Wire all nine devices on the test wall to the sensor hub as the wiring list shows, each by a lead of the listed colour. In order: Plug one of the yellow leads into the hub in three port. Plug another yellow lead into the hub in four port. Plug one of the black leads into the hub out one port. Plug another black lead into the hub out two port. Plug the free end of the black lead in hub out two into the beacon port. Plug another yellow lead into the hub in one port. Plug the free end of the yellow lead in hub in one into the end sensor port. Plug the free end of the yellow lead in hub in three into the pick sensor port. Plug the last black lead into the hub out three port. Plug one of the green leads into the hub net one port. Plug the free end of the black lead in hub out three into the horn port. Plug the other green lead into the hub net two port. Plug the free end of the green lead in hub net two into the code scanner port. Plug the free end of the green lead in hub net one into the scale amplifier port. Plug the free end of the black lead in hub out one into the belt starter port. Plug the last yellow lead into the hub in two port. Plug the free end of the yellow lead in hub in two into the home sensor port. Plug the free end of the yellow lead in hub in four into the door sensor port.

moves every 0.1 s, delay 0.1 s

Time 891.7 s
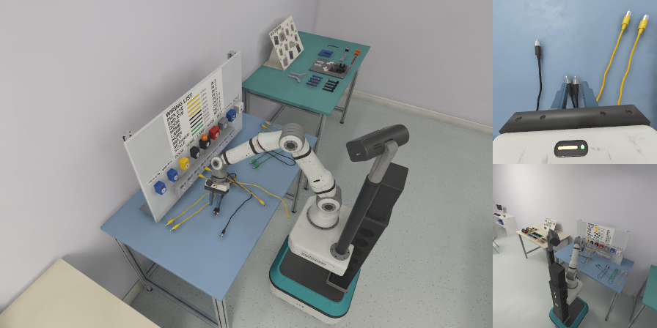C546 R459808464484588456406500535027e546704474

R490508485500501500500
R488512483
R490514487500501501500
R494515492
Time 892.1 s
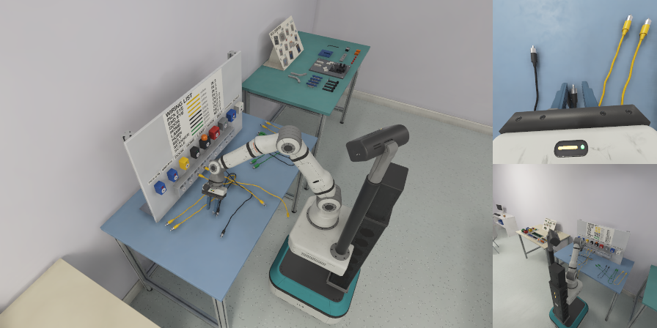C546 R455812458483588456407500536027e542707472

R497515496
R500513499
R501510500
R504505499
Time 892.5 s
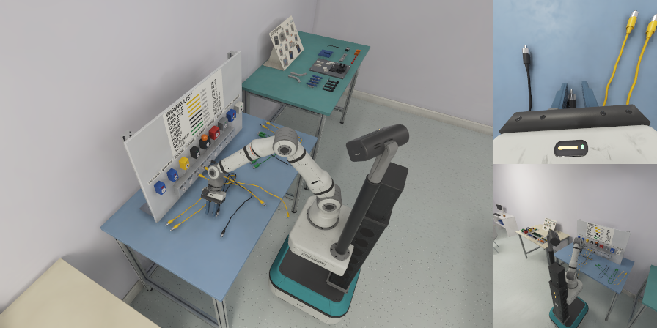C546 R455817457483588456407500536027e539709472

R506502500
R507501502
R505500505
R503500507
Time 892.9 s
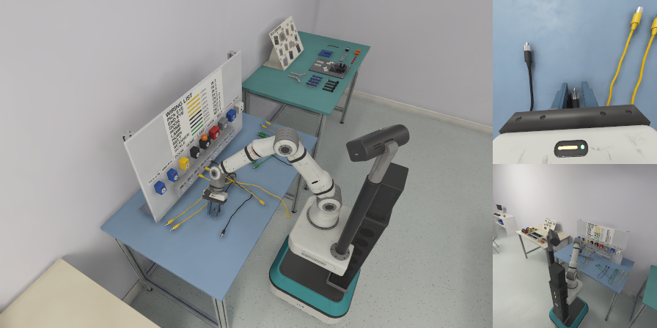C546 R457818458482588456407500536027e540708472

R502500508
R503501508
R503501508
R504500508500500500500
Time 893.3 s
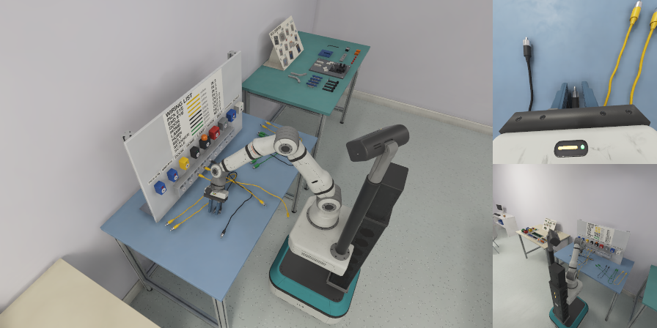C546 R458817461483588456407500537027e540708474

R503500508
R503501508
R503501507
hold
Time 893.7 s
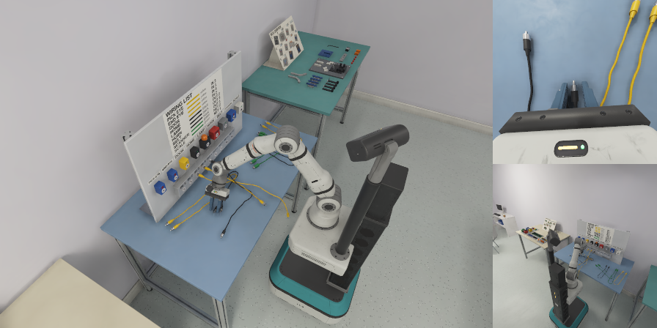C546 R459818464482588456407500537027e541707475

R501502502
hold
hold
hold
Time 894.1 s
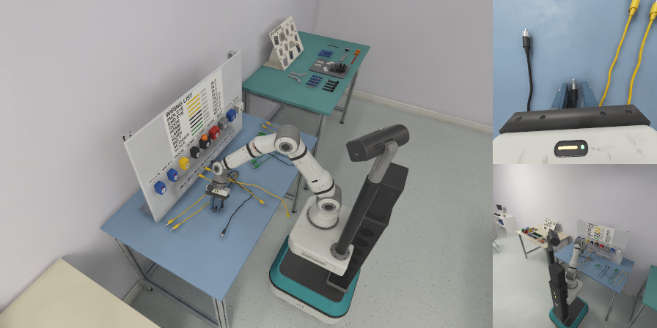C546 R459818464483588456407500537027e541708475

R501501500
hold
hold
R500501500
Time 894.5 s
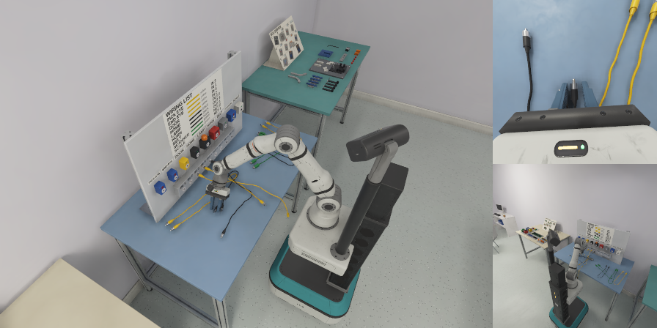C546 R459818465482588456407500537027e541707475

hold
hold
hold
hold
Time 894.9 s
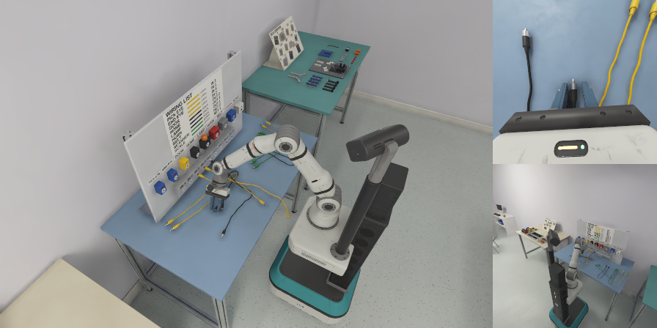C546 R459818465483588456407500537027e541708475

hold
hold
hold
hold
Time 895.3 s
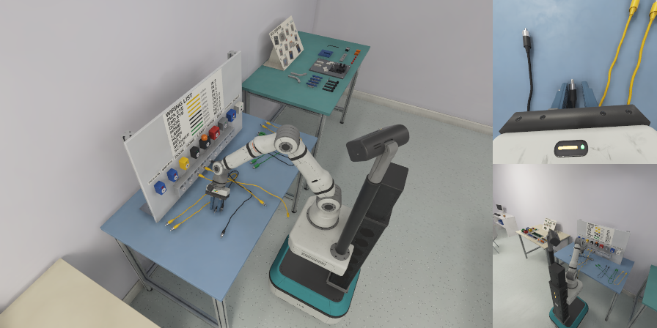C546 R459818465483588456407500537027e541708475

hold
hold
hold
hold
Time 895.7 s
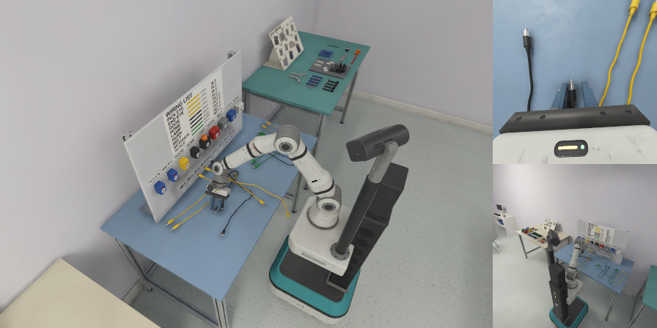C546 R459818465483588456407500537027e541708475

hold
hold
hold
hold
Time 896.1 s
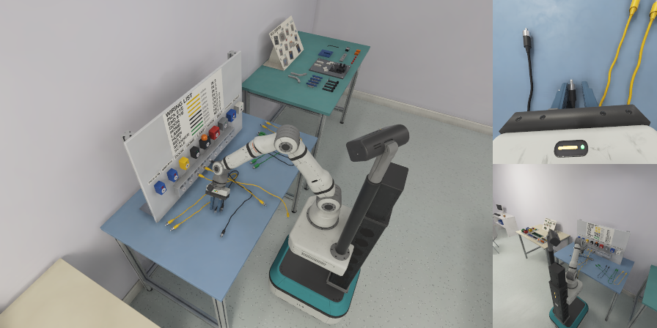C546 R459818465483588456407500537027e541708475

hold
hold
hold
hold
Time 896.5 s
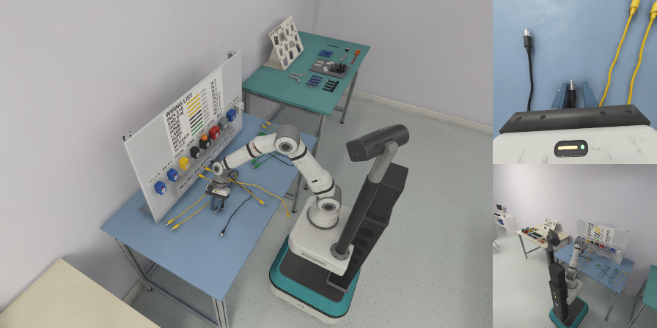C546 R459818465483588456407500537027e541708475

hold
hold
hold
R501499500
R502499500
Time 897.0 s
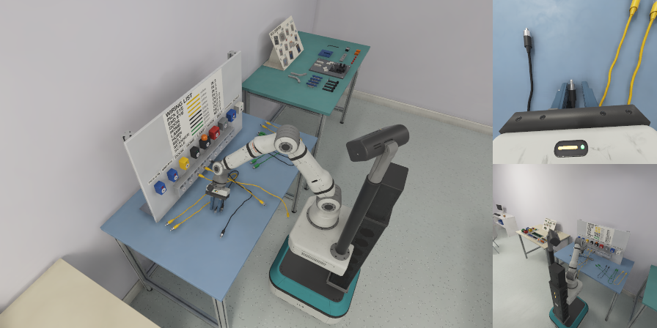C546 R459818465483588456407500537027e541707475

R504500500
R504500501
R504500503
R503499505
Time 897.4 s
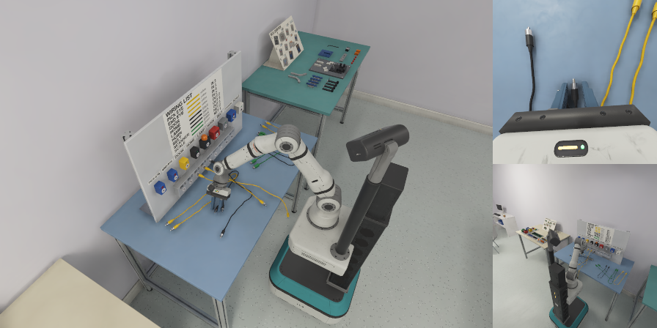C546 R461818465483588456407500537027e542707475

R502499505
R502499505
R502500505
R502501505
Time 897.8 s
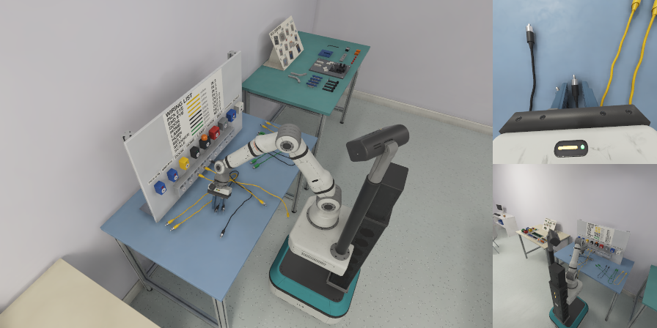C546 R462818466483588456407500537027e542707476

R502502504
hold
R501501501
hold
